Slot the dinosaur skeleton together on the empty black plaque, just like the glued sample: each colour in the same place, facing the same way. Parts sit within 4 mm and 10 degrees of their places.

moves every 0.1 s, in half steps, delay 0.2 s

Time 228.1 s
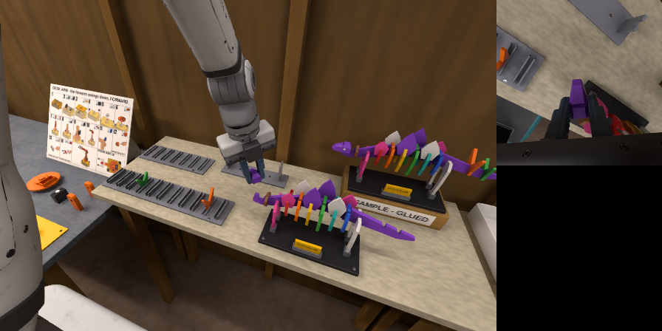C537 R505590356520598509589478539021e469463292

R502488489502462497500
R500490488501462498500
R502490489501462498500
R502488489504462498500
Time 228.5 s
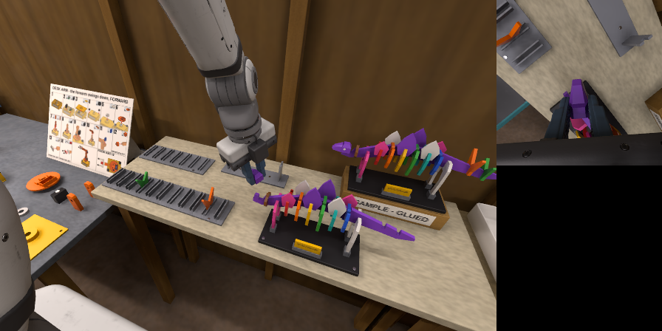C537 R506587353519597516574475563021e468461287

R499488490504462498500
R499490490503462499500
R499504490503464499500
R501518491503470499500
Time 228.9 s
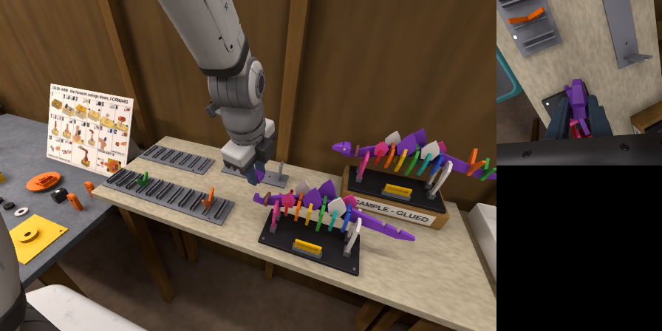C537 R506585351515596523553472580021e468459282

R499534494501480498500
R499544497501490498500
R500534500500496500500
R500516500
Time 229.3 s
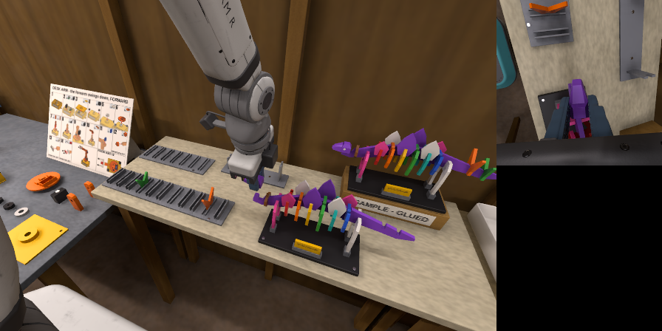C537 R506590349511596527537471588021e471461285

R498504499
hold
hold
hold
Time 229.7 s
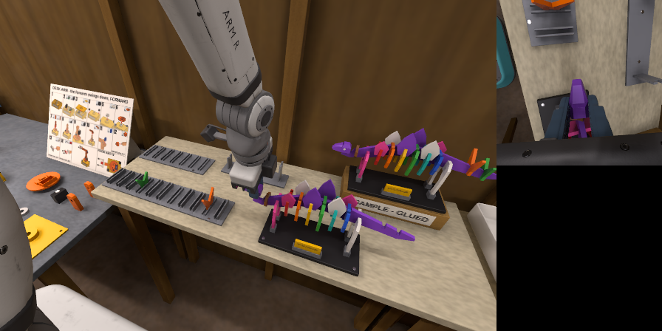C537 R506593349511596527536471589021e472462287

R500502500501500503500
R499508502501498506500
R499510502503498507500
R499510502
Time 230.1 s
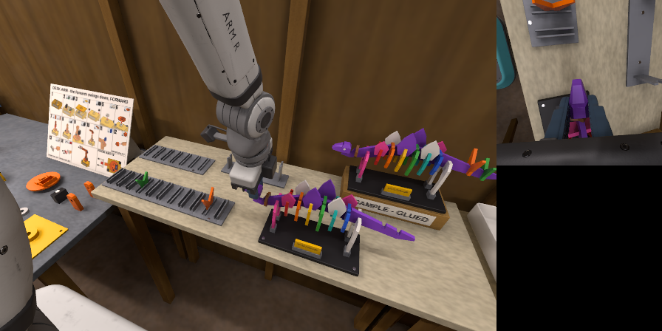C537 R506594349509596527536471589021e473462287

R498508499
R500506500
hold
R501500506
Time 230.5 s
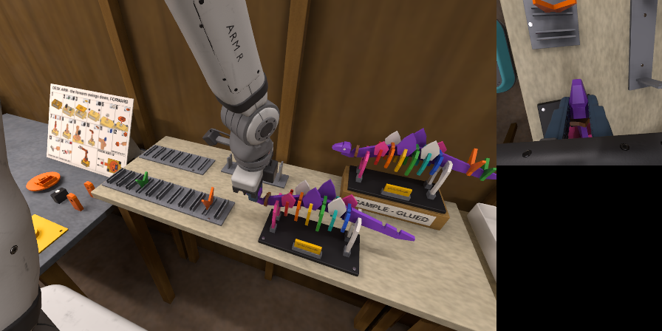C537 R506596349508596528536471589021e474463289

R500500507498500503500
R501502506487498506500
R502502501475500510500
R503502499469500511500
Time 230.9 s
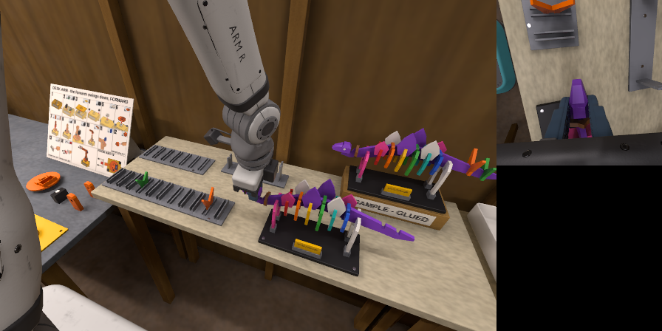C537 R506596351505597524537475590021e475463290

R501502498472500511500
R501502498479500508500
R499504497487500506500
R501506498493500503500
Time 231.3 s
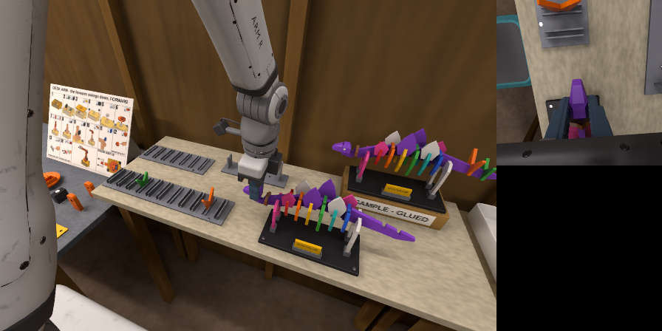C537 R506597350498600505538496593021e477466296

R500508500
R500508500
R500506500
hold
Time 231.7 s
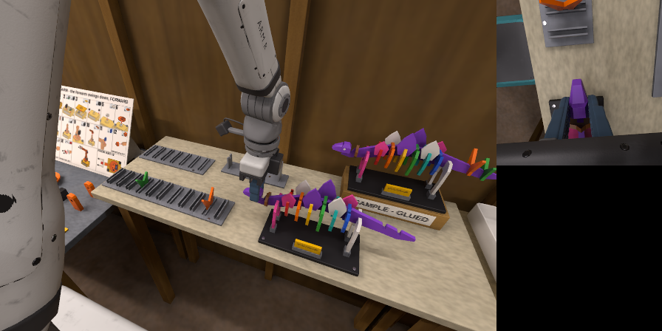C537 R506599350497600502538500593021e479468298

hold
R500500500500500500515
R500500500500500500512
hold
hold
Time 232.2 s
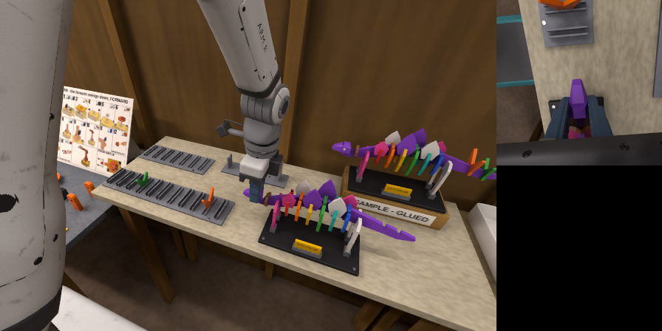C537 R506599350497600502538500593021e479468299

hold
hold
R500472500
R500442500500500500489
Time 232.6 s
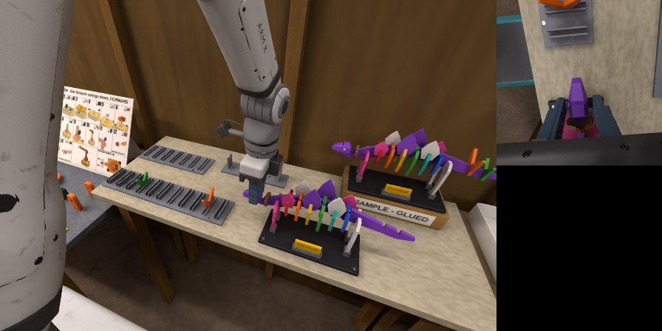C537 R506599350497600502538500593033e479468299

R497424501500504500500
R494428501500508500500
R490452505500518500500
R483478508500526500500
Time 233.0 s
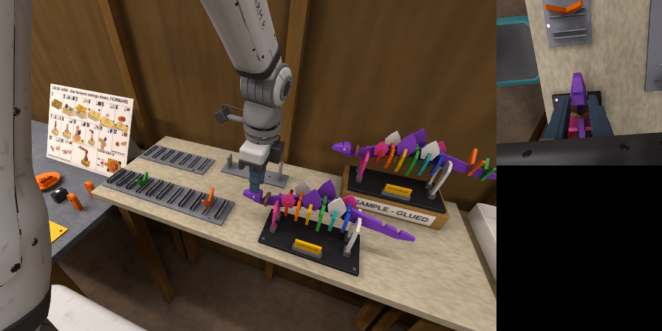C537 R506589350497600502539500592022e475464292

R479500510498532499500
R476510511498536499500
R476514511497536501500
R476514511499536502500
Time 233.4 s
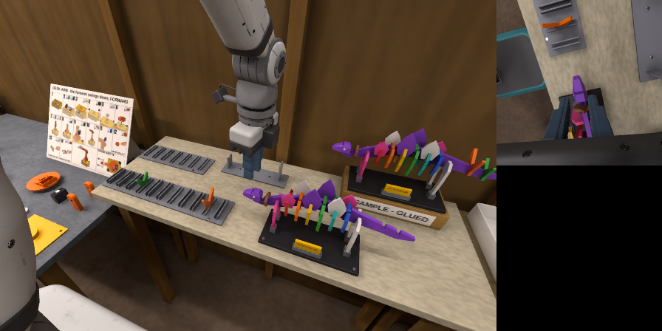C537 R502583352498600502557500582022e471462290

R478514512500536500500
R476514511500538500500
R476514511498538499500
R476514511498536499500
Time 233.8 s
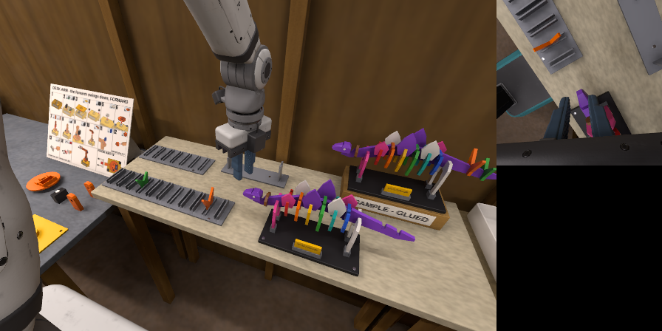C537 R497586355498600502577500563022e470463292

R476514511500536500500
R476514508500536500500
R477514509500536500500
R476514511500536500500
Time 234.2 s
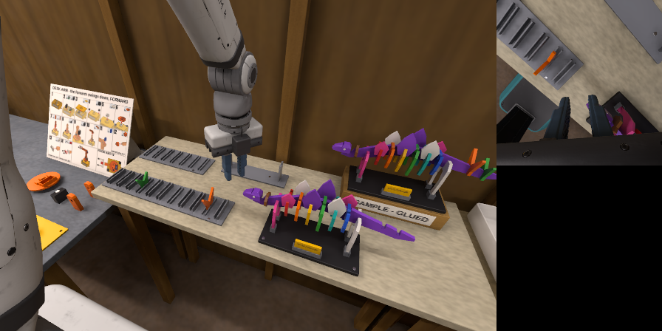C537 R492589357498600502592501540022e469464295

R476514511498538499500
R476514511498538499500
R476514511500536500500
R476514511500536500500
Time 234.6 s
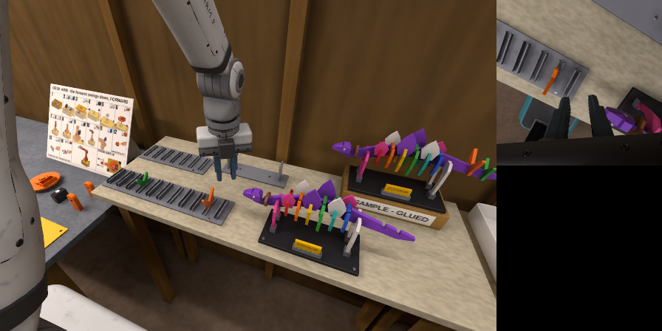C537 R487592359499600502599500513022e467465299

R475512510500536500500
R476512511500536500500
R477514509500536500500
R479518510500534500500
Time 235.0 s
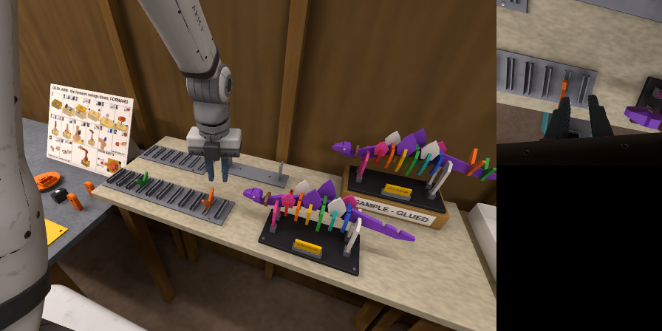C537 R481595362500600502599500486022e466467302

R483526508500526500500
R490530505500516500500
R494522501499508502500
R498512499
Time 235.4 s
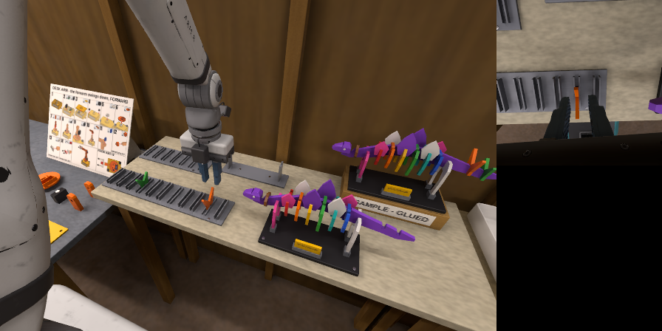C537 R477600364500600501593500464022e465469306

R500504500500500500500
hold
hold
hold
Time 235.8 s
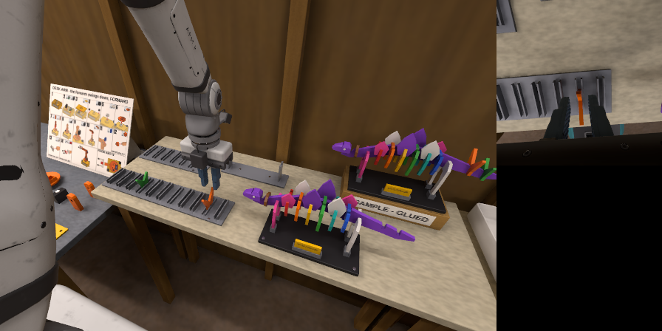C537 R477603364500600501593500462022e465470308

R501512498
R499526497
R498538499
R500542500
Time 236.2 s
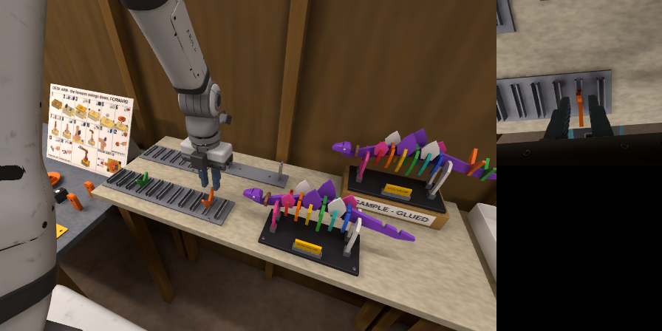C537 R477605364500600501593500462022e466471310

R500542500
R500534500
R500520500
hold
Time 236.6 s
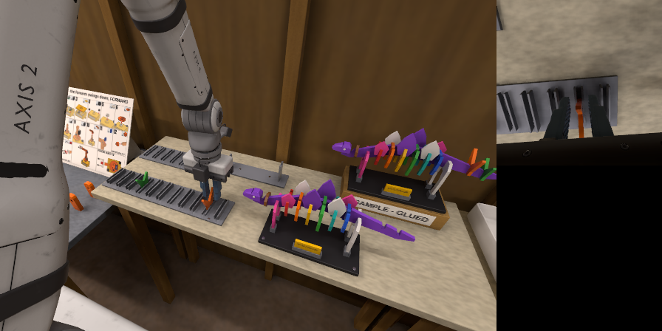C537 R477614364500600501593500462022e467476316

hold
R500498500500500500478
hold
hold
hold
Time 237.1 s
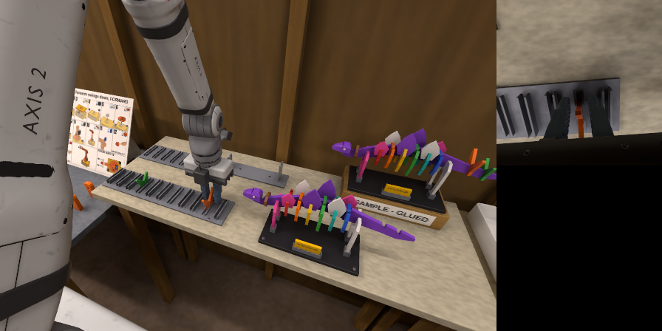C537 R477615364500600501593500462022e467476316

hold
hold
hold
hold
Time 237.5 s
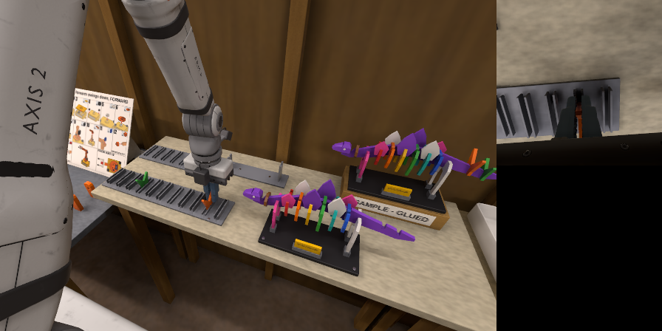C537 R477615364500600501593500462005e467476316

R500480500
R500456500
R501432498
R501416498
R504404498
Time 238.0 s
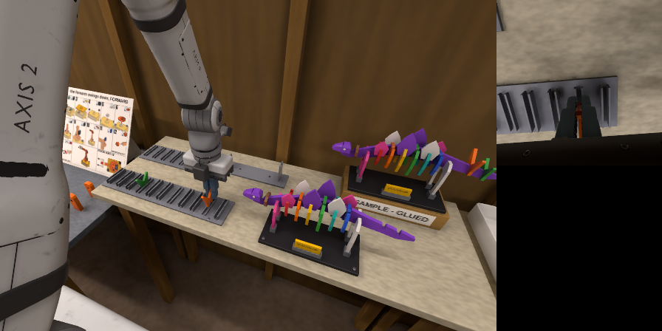C537 R477609364500600501593500462005e466472310

R513402494
R537418486
R560438477
R582458469
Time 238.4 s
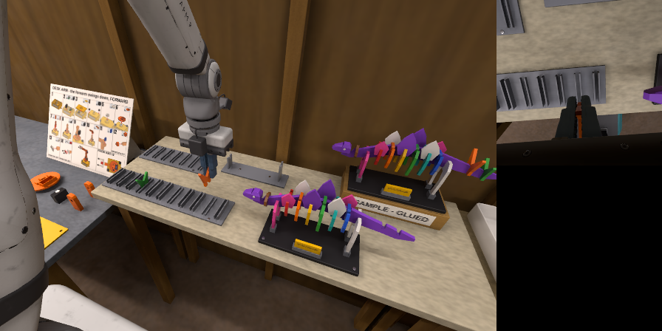C537 R479588363500600501593501462005e464464296

R594468465
R597474463
R597474463
R597474463
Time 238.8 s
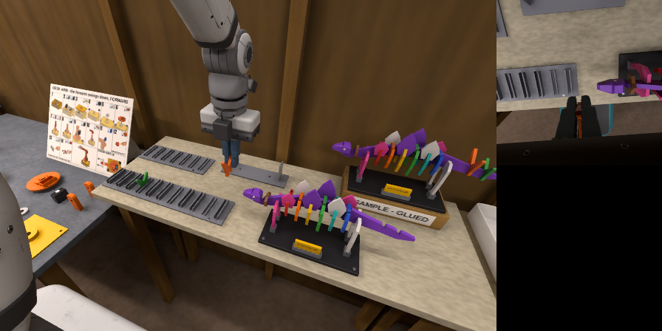C537 R497580356499600501593501462005e469462289

R597474463
R598474465
R596474464
R597474463
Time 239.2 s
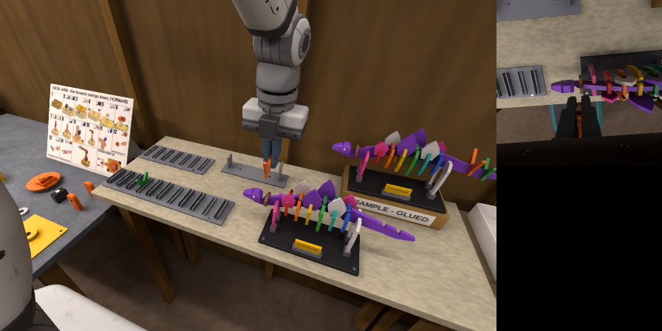C537 R518574348499600501593501462005e475462285

R597474463
R597474463
R597474463
R597474463
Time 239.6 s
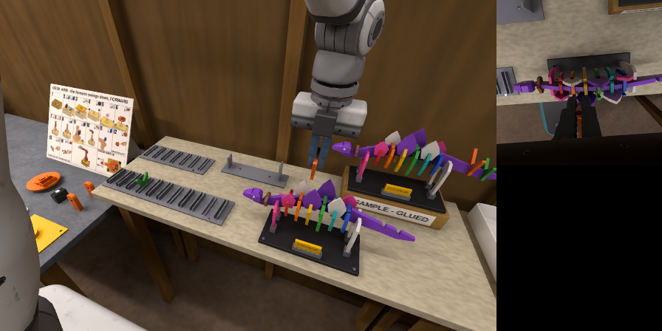C537 R536569341500600501593501462005e480462283

R596474464
R587486468
R574502474
R551532480
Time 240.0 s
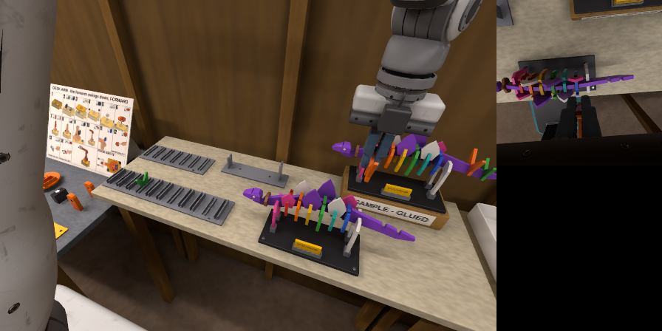C537 R560563332500600501593500462005e492466282

R529560488
R512578496
R504582500
R499572502
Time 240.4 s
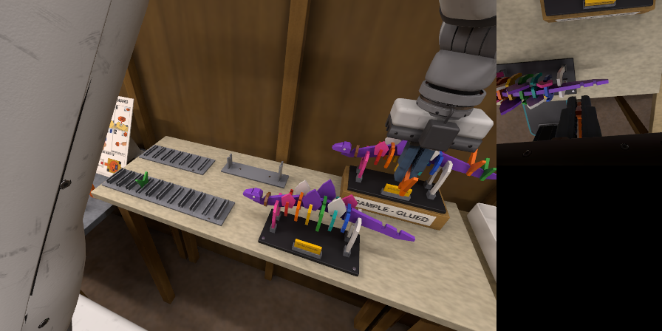C537 R569571328500600500593500462005e500471285

R497558501
R500534500
R500516500
hold
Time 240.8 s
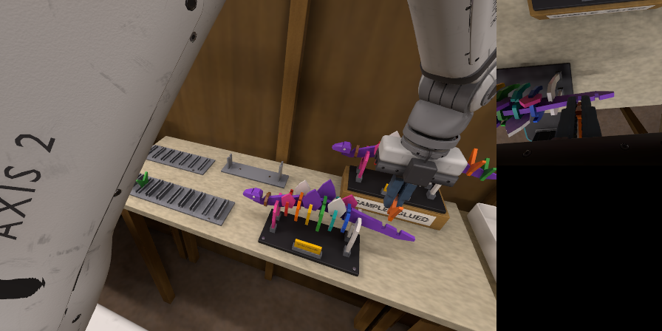C537 R569586329500600500593500462005e504475288

hold
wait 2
R500502500
R502506501
R502510501
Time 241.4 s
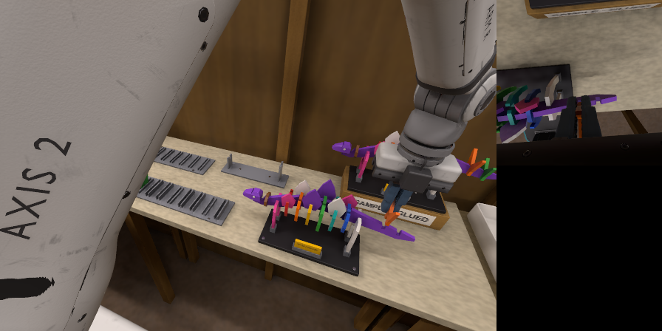C537 R570587329500600500593500462005e505475288

R500510500
R498510499
R500512500
R500512500
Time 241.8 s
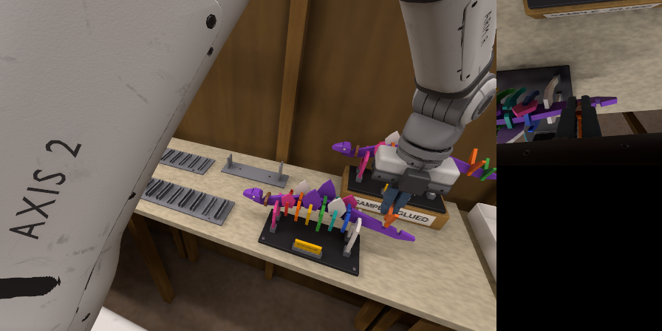C537 R570589329500600500593500462005e506476288

R500510500
R500510500
R500512500
R500512500
